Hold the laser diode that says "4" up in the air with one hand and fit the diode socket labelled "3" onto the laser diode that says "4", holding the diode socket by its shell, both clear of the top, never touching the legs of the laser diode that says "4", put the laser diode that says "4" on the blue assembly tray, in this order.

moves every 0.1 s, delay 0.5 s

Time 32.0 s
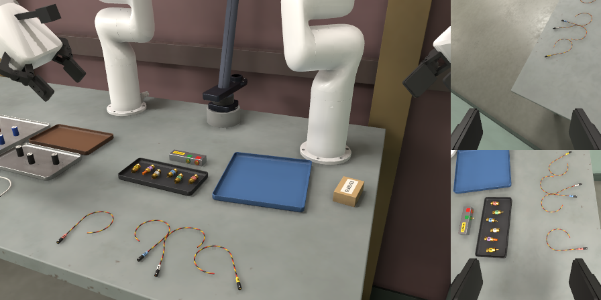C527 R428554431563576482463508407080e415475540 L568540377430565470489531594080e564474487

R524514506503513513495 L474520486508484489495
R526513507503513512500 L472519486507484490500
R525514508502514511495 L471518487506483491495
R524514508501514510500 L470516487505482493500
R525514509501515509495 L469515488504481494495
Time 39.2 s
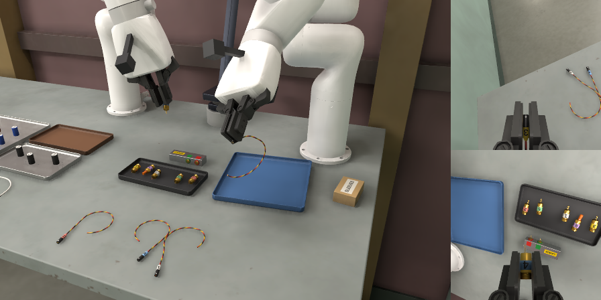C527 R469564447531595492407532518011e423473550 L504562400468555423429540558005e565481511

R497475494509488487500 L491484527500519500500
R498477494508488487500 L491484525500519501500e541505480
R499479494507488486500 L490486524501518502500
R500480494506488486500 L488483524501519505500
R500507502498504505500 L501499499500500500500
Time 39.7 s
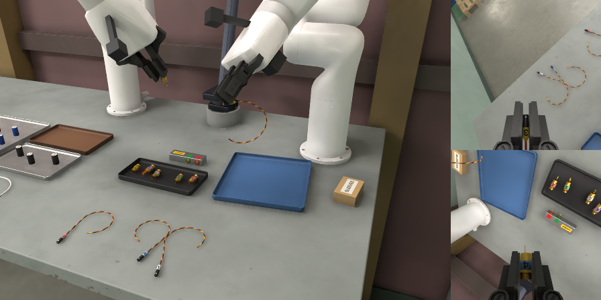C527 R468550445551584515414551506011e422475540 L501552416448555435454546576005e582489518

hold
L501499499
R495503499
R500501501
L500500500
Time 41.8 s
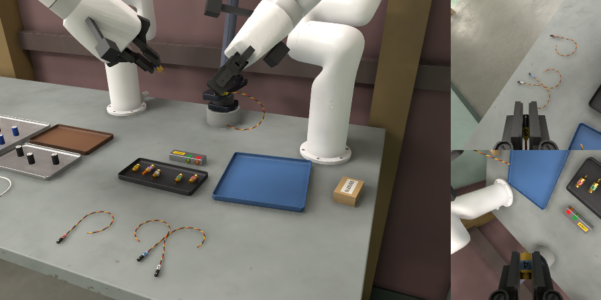C527 R465546440568569526429570499011e420479528 L498550417436562455478541588005e593484502

R492518488495492483500 L474506513502518505500
R493516490494492483500 L476503512501517506500
R494514493494492483500 L480501510501516508500
R495511495494492485500 L484500507500515508500
R497506497497495491500 L491501504500510505500
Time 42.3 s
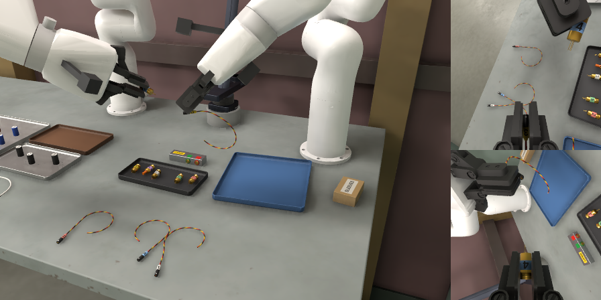C527 R460556431584546528456589486011e414487514 L483559420430569482506531595005e588477472

R500502499499498496500
hold
hold
hold
hold
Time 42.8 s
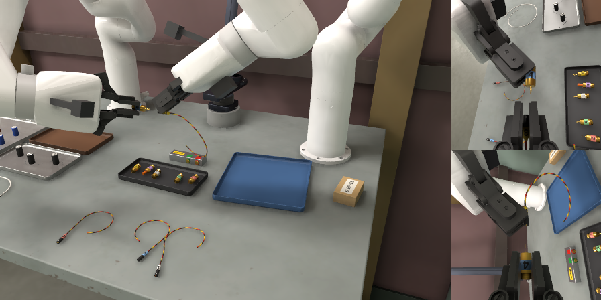C527 R457563427590525536486594470011e406503500 L472560426420560506531532590005e590485447

hold
hold
hold
hold
hold
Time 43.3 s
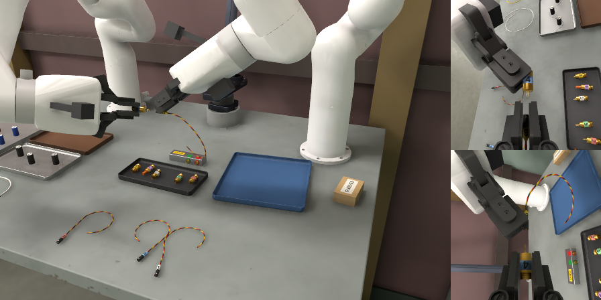C527 R457563427590523537488595470011e406505498 L472561426420560507532532589005e591486444

hold
hold
hold
L496500502500502500500
L492500504501503500500
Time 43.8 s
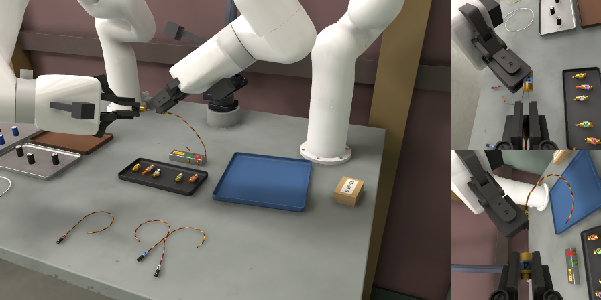C527 R457563427590523537488595470011e406505498 L472561426420560507531532589005e591486444

L492500504
L495500502
L497500501
hold
hold
hold
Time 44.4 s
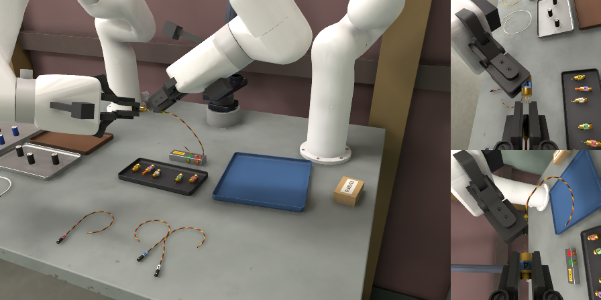C527 R457563427590523537488595470011e406505498 L470561427420560509534532589005e589486442

hold
L499500500
L498500501
L498500501
L497500501
L497500501
L497500501
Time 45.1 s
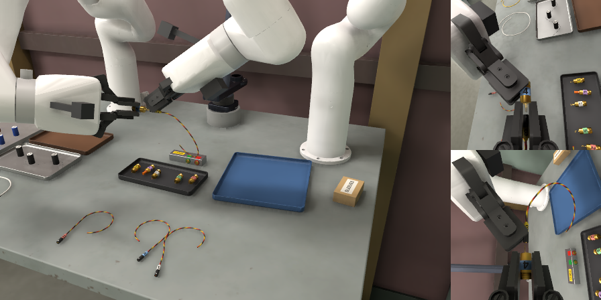C527 R457563427590523537488595470011e406505498 L469561428420560509534532589005e588486442

hold
hold
hold
L498500501
L495500502
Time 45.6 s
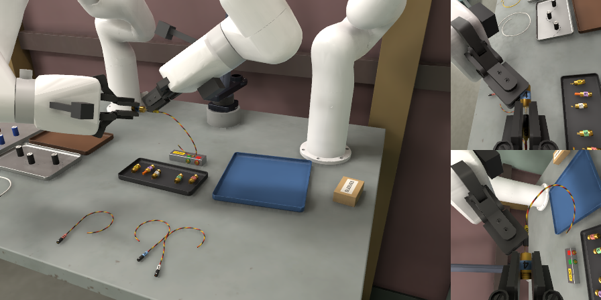C527 R457563427590523537488595470011e406505498 L467561428420560509534532589005e587486442

L493499503
L493499503
L493499504
L493500504
L495500503
R504499499
L499499502
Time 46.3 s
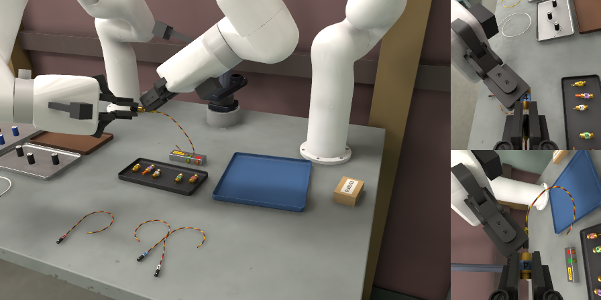C527 R456563427590524537487595470011e406505498 L466561428421560509534531589005e586486441

L502499501
L504500501
R502500500 L504500500
L503500500500501500500
hold
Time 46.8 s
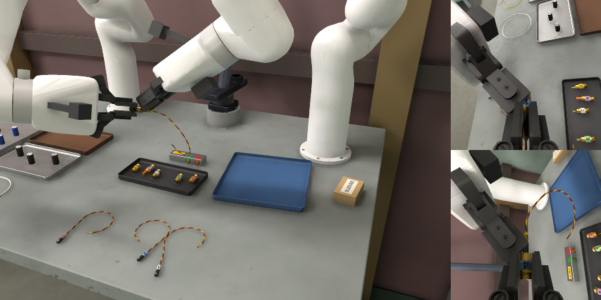C527 R456563427590524537487595470011e405505498 L464561429421560509533531589005e585485441

hold
hold
hold
L501500500500500500510
L501500500500500500506
